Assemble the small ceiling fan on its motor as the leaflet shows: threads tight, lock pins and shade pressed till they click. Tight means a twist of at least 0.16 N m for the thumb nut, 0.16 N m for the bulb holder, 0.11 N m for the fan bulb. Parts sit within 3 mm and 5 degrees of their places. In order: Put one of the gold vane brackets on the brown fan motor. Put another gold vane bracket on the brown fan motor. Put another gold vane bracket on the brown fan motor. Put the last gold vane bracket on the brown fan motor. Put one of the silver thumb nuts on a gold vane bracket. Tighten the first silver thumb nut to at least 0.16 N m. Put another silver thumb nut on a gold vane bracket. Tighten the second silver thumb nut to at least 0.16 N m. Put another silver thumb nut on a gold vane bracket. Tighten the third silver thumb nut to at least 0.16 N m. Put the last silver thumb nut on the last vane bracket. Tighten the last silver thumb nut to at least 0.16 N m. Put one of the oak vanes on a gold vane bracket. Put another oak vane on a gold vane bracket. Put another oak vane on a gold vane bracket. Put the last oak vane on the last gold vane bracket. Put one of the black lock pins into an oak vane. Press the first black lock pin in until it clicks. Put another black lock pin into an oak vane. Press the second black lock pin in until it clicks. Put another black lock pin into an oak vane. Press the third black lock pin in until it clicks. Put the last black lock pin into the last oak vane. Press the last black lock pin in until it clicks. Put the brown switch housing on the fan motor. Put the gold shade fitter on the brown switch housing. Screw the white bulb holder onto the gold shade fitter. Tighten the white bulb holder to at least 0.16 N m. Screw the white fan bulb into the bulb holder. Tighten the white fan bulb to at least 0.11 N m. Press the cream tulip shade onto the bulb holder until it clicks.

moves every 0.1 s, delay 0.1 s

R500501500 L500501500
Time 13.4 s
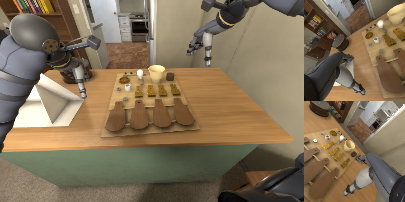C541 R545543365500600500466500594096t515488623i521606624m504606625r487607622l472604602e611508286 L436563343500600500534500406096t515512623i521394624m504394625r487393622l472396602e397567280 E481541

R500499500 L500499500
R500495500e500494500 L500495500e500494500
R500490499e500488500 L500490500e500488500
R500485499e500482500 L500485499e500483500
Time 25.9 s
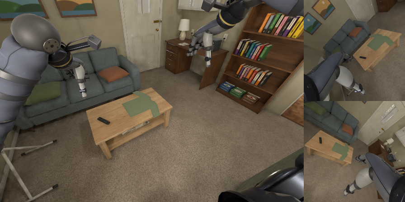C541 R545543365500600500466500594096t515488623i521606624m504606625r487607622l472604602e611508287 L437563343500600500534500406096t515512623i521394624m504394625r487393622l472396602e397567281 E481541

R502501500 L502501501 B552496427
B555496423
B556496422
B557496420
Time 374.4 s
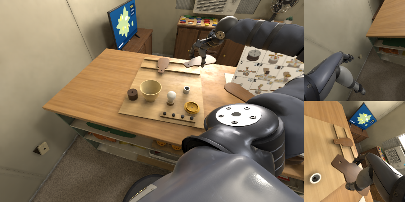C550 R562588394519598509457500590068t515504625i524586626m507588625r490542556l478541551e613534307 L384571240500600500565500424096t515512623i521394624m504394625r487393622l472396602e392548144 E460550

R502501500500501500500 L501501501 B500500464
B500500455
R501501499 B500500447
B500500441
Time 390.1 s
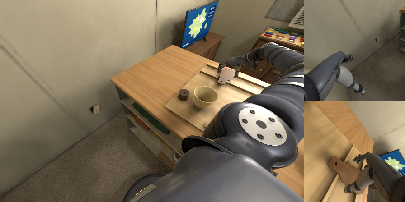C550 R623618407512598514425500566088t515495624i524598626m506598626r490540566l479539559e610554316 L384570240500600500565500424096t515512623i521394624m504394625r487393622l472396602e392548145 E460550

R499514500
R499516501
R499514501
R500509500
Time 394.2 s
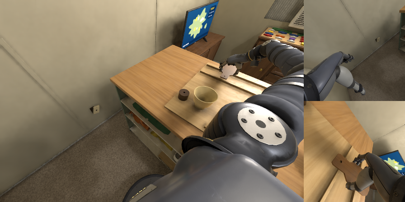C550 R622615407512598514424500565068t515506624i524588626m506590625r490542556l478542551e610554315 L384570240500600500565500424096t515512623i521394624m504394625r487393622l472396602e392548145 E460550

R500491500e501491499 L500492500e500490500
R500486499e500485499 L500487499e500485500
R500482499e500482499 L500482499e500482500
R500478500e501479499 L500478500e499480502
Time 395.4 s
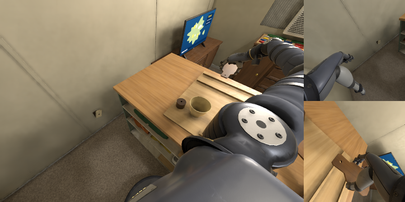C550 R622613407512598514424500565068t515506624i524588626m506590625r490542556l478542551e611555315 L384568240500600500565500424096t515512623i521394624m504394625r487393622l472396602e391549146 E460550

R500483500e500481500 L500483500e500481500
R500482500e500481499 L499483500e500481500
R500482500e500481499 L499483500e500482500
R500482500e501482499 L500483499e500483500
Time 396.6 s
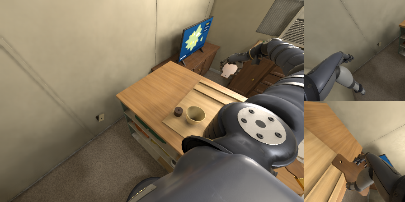C550 R622613407512598514424500565068t515506624i524588626m506590625r490542556l478542551e611554315 L384569240500600500565500424096t515512623i521394624m504394625r487393622l472396602e391549146 E460550

R500484500e501483499 L500484499e500483500
R500485499e500484499 L500485499e500484500
R500484500e500484499 L500485500e499484501
R500485500e500483500 L499485500e500483500
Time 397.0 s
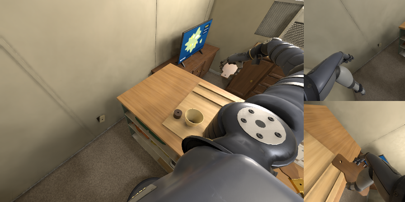C550 R622613407512598514424500565068t515506624i524588626m506590625r490542556l478542551e611554315 L384568240500600500565500424096t515512623i521394624m504394625r487393622l472396602e391549145 E460550

R500488500e500483500 L499488500e502482498
R500493500e500486501 L500493499e502485497
Rt503532496m499483497r500501500
R500500500 L500500500
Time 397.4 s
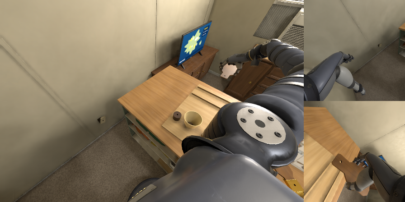C550 R622615407512598514424500565068t515506624i524588626m506590625r490542556l478542551e611554315 L384570240500600500565500424096t515512623i521394624m504394625r487393622l472396602e392548145 E460550

hold
hold
hold
hold
Rt500533495 B500500495
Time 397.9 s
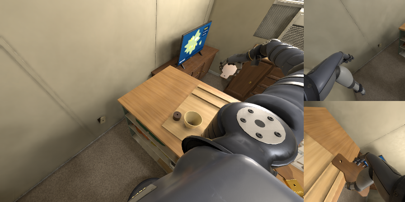C550 R622614407512598514424500565068t517505624i524588626m506589625r490543556l478542551e611553315 L384570240500600500565500424096t515512623i521394624m504394625r487393622l472396602e392547145 E460550

B500500486
B500500475
R502501499 L501501501 B500500466
B500500458
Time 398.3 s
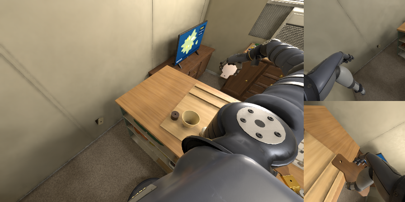C550 R622614407512598514424500565068t516505624i524588626m506589625r490543556l478542551e611553315 L384570240500600500565500424096t515512623i521394624m504394625r487393622l472396602e392547145 E460550

B500500450
B500500443
R501501499 L500501500 B500500437
R501501499500501500500 B500500431
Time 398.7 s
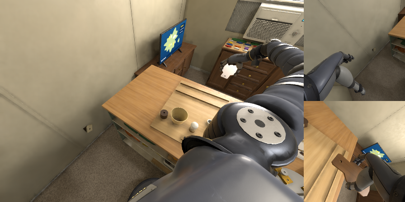C550 R623614407512598514424500565068t516505624i524588626m506589625r490543556l478542551e611553315 L384570240500600500565500424096t515512623i521394624m504394625r487393622l472396602e392548145 E460550

B500500426
R501500500 B500500422
B500500420
L500501500 B500500419
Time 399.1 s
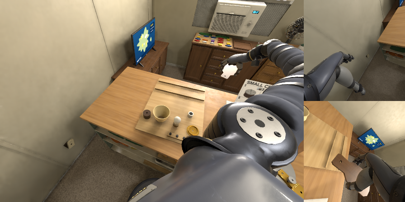C550 R623614407512598514425500566068t516505624i524588626m506589625r490543556l478542551e611553315 L384570241500600500565500424096t515512623i521394624m504394625r487393622l472396602e391548145 E460550

R500501499 B500500419
B500500419
B500500421
B500500424
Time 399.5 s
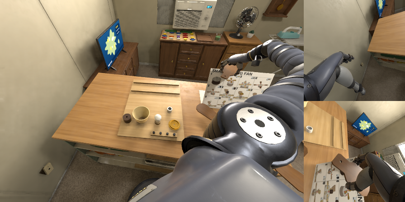C550 R623614407512598514425500566068t516505624i524588626m506589625r490543556l478542551e611553314 L384570241500600500565500424096t515512623i521394624m504394625r487393622l472396602e391548145 E460550

Rt500533495 B500500428
B500500433
R499500500 B500500440
B500500447
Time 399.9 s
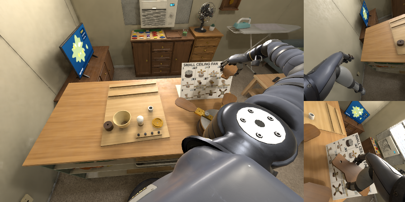C550 R623614407512598514425500566068t515505624i524588626m506589625r490543556l478542551e611553314 L384570241500600500565500424096t515512623i521394624m504394625r487393622l472396602e391548145 E460550

B500500455
R499501500 L499501499 B500500463
B500500472
R498500501 L500501498 B500500481
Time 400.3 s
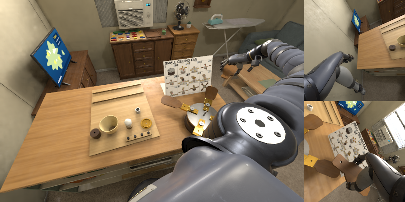C550 R623614407512598514425500566068t515505624i524588626m506589625r490543556l478542551e611553314 L384570241500600500565500424096t515512623i521394624m504394625r487393622l472396602e391548145 E460550

B500500490
R498500501 L499501499
R499501500
hold
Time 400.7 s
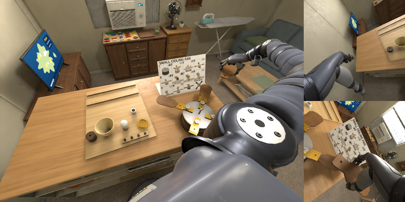C550 R622614407512598514425500566068t515505624i524588626m506589625r490543556l478542551e610553315 L384570240500600500565500424096t515512623i521394624m504394625r487393622l472396602e392547145 E460550

hold
hold
R492499489500494500500
R483498477500486500500
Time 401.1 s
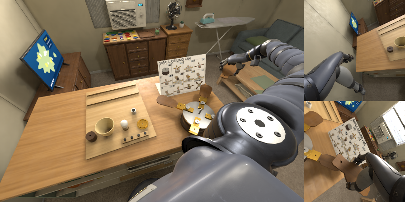C550 R622614407512598514424500565068t515505624i524588626m506589625r490543556l478542551e611553315 L384570240500600500565500424096t515512623i521394624m504394625r487393622l472396602e392547145 E460550

R475501464500479500500
R468505455500473500500
R465509450501470500500
R464511450500469501500
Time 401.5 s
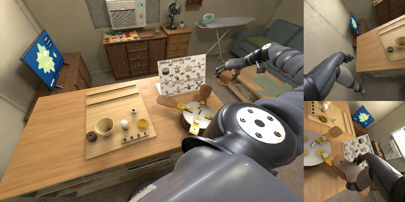C550 R610615391508598518407501536068t515505624i524588626m506589625r490543556l478542551e617552303 L384570240500600500565500424096t515512623i521394624m504394625r487393622l472396602e392548145 E460550

R465512450499468501500
R466513452499468501500
R472514457500467501500
R478514464500466501500
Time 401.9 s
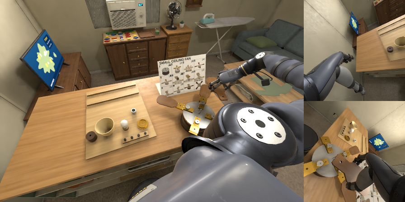C550 R595620370499598520401501489068t515505624i524588626m506589625r490543556l478542551e620553292 L384570240500600500565500424096t515512623i521394624m504394625r487393622l472396602e392548145 E460550

R486515474499465501500
R491517483499463501500
R492517487499463500500
R490517486500464500500
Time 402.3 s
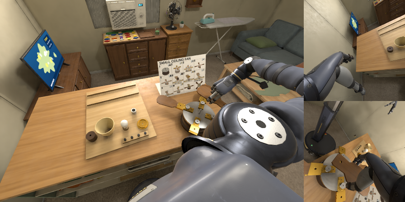C550 R589626359488598517420500440068t515505624i524588626m506589625r490543556l478542551e620554295 L384570240500600500565500424096t515512623i521394624m504394625r487393622l472396602e392547145 E460550

R483516476500464500500
R476516465500464500500
R472516460499464500500
R472517460499463501500
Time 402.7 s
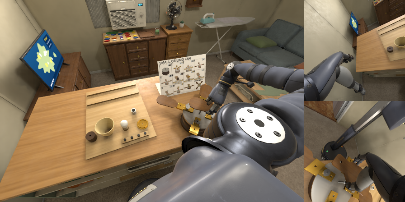C550 R581633347481598508463501407068t515505624i524588626m506589625r490543556l478542551e618553301 L384570240500600500565500424096t515512623i521394624m504394625r487393622l472396602e392547145 E460550

R472517461499463501500
R472518462500464500500e494500515
R472518461500464500500e491502520
R471518461499463501500e487502527
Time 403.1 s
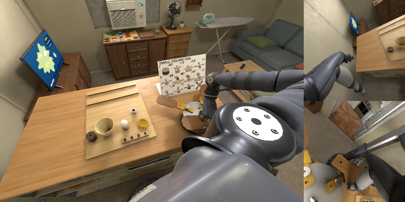C550 R568641329480598497517501402068t515505624i524588626m506589625r490543556l478542551e615552306 L384570240500600500565500424096t515512623i521394624m504394625r487393622l472396602e392547145 E460550

R471518460499463501500e480504533
R471519461499464500500
R472520462500465500500t502533495
R473521464499467500500
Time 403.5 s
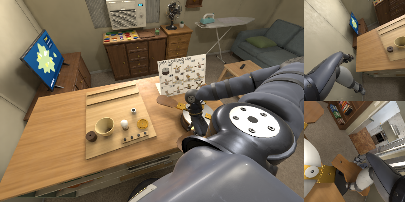C550 R556649312485598486567500426068t515505624i524588626m506589625r490543556l478542551e607554321 L384570240500600500565500424096t515512623i521394624m504394625r487393622l472396602e392548145 E460550

R479518473499475501500
R487515483499484501500
R494510490500491500500
R497506495500496500500
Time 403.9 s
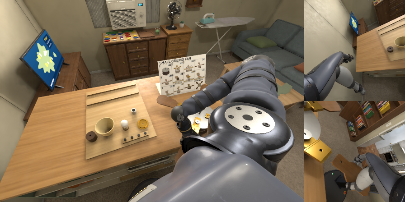C550 R549656301490598481588500452068t515505624i524588626m506589625r490543556l478542551e590561337 L384570240500600500565500424096t515512623i521394624m504394625r487393622l472396602e392548145 E460550

R499503498
hold
hold
hold
hold
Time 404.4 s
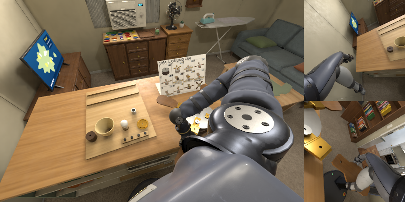C550 R548657300490598481589500454068t515505624i524588626m506589625r490543556l478542551e587563338 L384570240500600500565500424096t515512623i521394624m504394625r487393622l472396602e392548145 E460550

R505504507500499501500
R509508514
R508510513
R505509508
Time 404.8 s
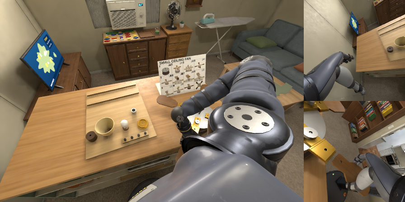C550 R550659304490598480589501455068t515505624i524588626m506589625r490543556l478542551e589562337 L384570240500600500565500424096t515512623i521394624m504394625r487393622l472396602e392548145 E460550

R502506504
hold
hold
hold
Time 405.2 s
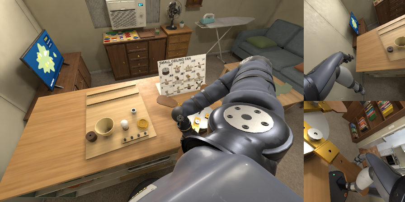C550 R551661305490597480589500455068t515505624i524588626m506589625r490543556l478542551e589563337 L384570240500600500565500424096t515512623i521394624m504394625r487393622l472396602e392548145 E460550

hold
hold
R502500504
R505500509
R507500512
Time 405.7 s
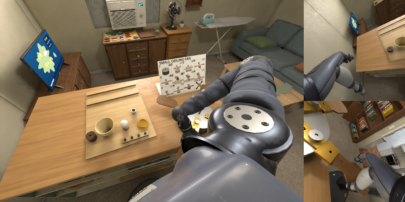C550 R552660306490598480589500455068t515505624i524588626m506589625r490543556l478542551e589562337 L384570240500600500565500424096t515512623i521394624m504394625r487393622l472396602e392548145 E460550

R507500513
R507501513
R507501513
R506501512
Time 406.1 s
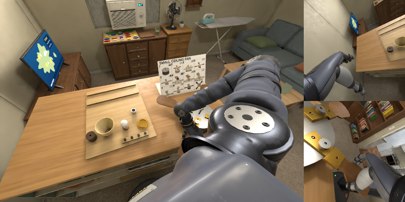C550 R555660312489597480589501455068t515505624i524588626m506589625r490543556l478542551e592561335 L384570240500600500565500424096t515512623i521394624m504394625r487393622l472396602e392548145 E460550

R505501510
R503501506
hold
hold
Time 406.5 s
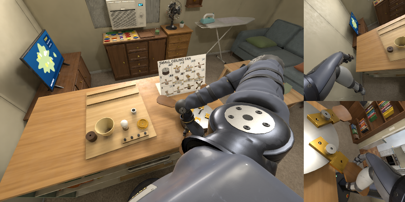C550 R557660316490597480589500455068t515505624i524588626m506589625r490543556l478542551e594560334 L384570240500600500565500424096t515512623i521394624m504394625r487393622l472396602e392548145 E460550

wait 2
Rt501517499i500492500m500492499
Rt499500500i500499500m500499500
Rt500499500i500502500m500501500
Rt500498500i500503500m500503500
Rt500497500i500504500m500504500
Rt500492500i500507500m500508500r500499502l500499501
Rt500492500i500507500r500500504l500500503
Rt500495500m500503500r500499504l500499504
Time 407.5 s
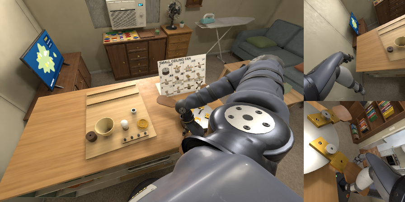C550 R557660316490598480589500455080t515499624i524593626m506595625r490543556l478542551e594560334 L384570240500600500565500424096t515512623i521394624m504394625r487393622l472396602e392548145 E460550

Rt500499500r500497504l501497504
Rt500501500m501500500r500498504l501498505
R500492500500501500500t500509500i500492500m501492500r500499505l501499505
R498476500t500513500i500488500m500488500r500500504
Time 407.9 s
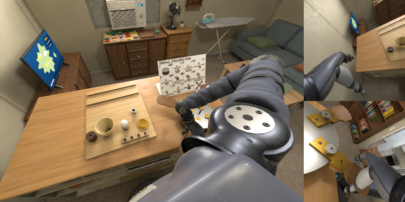C550 R557660316490598480589501455089t515495624i524598626m506598625r490540562l478539557e594560334 L384570240500600500565500424096t515512623i521394624m504394625r487393622l472396602e392548145 E460550

R484472504502508499500t500512500i500489500m500488500
R462482509503519498500t500512500i500489500m500488500
R445496513504526497500t500512500i500489500m500488500
R439508516504528496500t500511500i500489500m500488500
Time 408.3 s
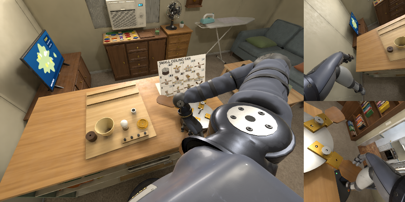C550 R548651318488598485582501443061t515509624i524585626m506584625r490540566l479539560e594558334 L384569240500600500565500424096t515512623i521394624m504394625r487393622l472396602e391548146 E460550

R438516516503528495500t500510500i500488500m500488500e454511529
R440519515503529496500t500509500i500494500m500495500e451511525
R441521514503529496500t500502500i500495500m500496500e454514519
R442523514502528496500t500503500e455518514
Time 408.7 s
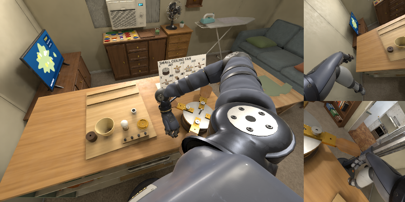C550 R523656324491599495551500414033t515522624i524571626m506570625r490540566l479539560e575563345 L384570240500600500565500424096t515512623i521394624m504394625r487393622l472396602e392547145 E460550

R443526514502527495500t500502499i500496499m500497499l500500499
R445531514501526495500t501510498i499494499m500494499r500500498l500500498
R455533512501521497500t500502500i500498500m500499500r500501500l500500499
R471533508501514499500t500506499i500498499m500498499r500500499l500500499
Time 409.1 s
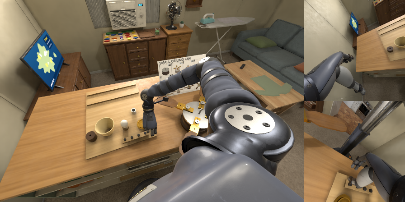C550 R498666331498600499513499401025t515527624i524566625m506567625r490540566l479539559e554572350 L384570240500600500565500424096t515512623i521394624m504394625r487393622l472396602e392548145 E460550

R486525504501508500500t499496501i500503500m500503500r500500501l500500501
R496513501m500502501
Ri500503501
hold
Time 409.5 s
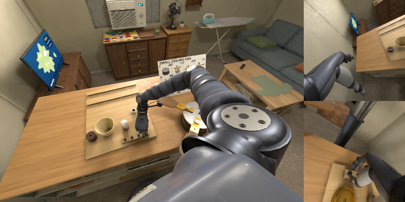C550 R490676333500600500499500400025t515527624i523567625m506567625r490540566l478539559e546580349 L384570240500600500565500424096t515512623i521394624m504394625r487393622l472396602e392548145 E460550

hold
hold
hold
hold
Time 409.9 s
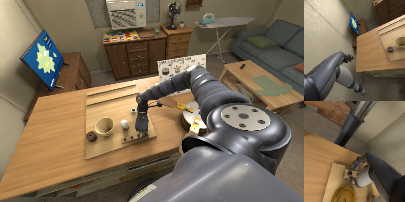C550 R490676333500600500499500400028t515526624i524568625m506568626r490540566l478539560e547580349 L384570240500600500565500424096t515512623i521394624m504394625r487393622l472396602e392547145 E460550

R502501500
hold
hold
hold
R499511500e494504499
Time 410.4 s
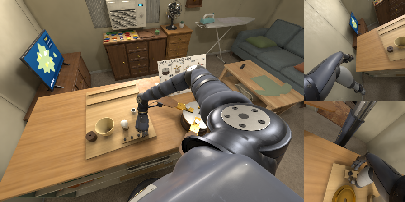C550 R490676333499600500499500400028t515526624i524568625m506568626r490540566l478539560e547579349 L384570240500600500565500424096t515512623i521394624m504394625r487393622l472396602e392548145 E460550

R499520500500500499500t500504500i500496500m500495500e490509497
R499515499t500505500i500495500e492507498
R500506500t500505500i500495500m500494500
Rt500504500i500495500m500494500
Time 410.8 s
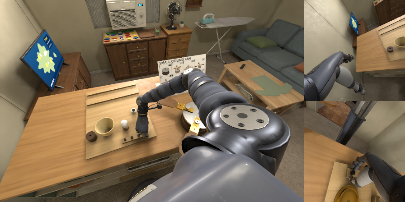C550 R490681333501600500499500400021t515528624i524565626m506564626r490540566l478539560e544582348 L384570240500600500565500424096t515512623i521394624m504394625r487393622l472396602e392547145 E460550

Rt500504500i500495500m500494500
Rt500504500i500494500m500494500
Rt500504500i500494500m500499500
R500501501t500499500i500494500m500500499
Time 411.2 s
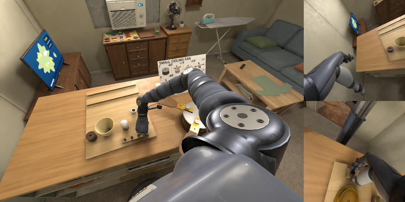C550 R490681333500600500499500400011t515532624i524559626m506559626r490540566l478539560e544582348 L384570240500600500565500424096t515512623i521394624m504394625r487393622l472396602e392548145 E460550

Ri500494500
Rt501505499i500498499m500496499
Rt501513497i499496498m500493498r500500498l501500498
Rt501515496i498495497m499491497r500500497
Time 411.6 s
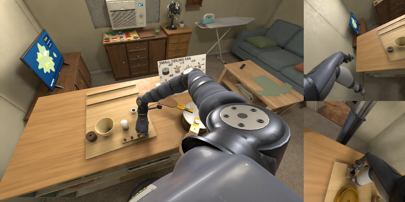C550 R490681333500600500499500400009t515532625i524554626m506559626r490540566l478539560e544582348 L384570240500600500565500424096t515512623i521394624m504394625r487393622l472396602e392548145 E460550

Rl501501497
Ri498494498m499490496r500500497
Ri499494498r500500497l501500498
Rm500491496l500500498
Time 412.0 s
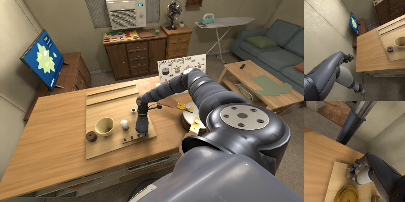C550 R490681333500600500499500400006t515535624i523553625m506558626r490540563l479540557e544582348 L384570240500600500565500424096t515512623i521394624m504394625r487393622l472396602e392548145 E460550

Rr500500497l500500498
R500499500
R500488500t500513496i499496498r500501497l500501498
R502476502500502500500
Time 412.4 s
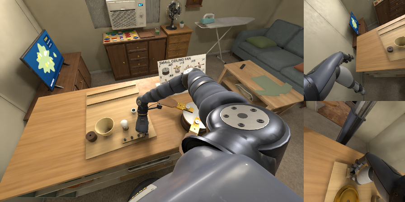C550 R490681333500600500499500400006t515535624i524553625m506558626r490540559l479540554e544582348 L384570240500600500565500424096t515512623i521394624m504394625r487393622l472396602e392548145 E460550

R514468509500509500500
R528467517499518500500t500514495m500490495r500501498l500501498e545473501
R538470524499525500500
R543475528500528500500t500516494i498495498m500489495r500501499
